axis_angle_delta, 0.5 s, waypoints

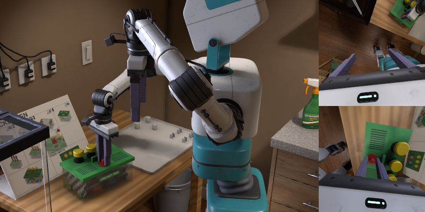R 475 -94 132, 0 0 -100, 74 -67 0, 30. L 300 220 500, 0 0 -100, 0 -100 0, 128. Base. Camera 135 1490 1063, 8 -91 -40, -100 -9 2

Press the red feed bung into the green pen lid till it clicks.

right position: -0.3 0.0 8.1
left position: 0.0 0.0 0.0
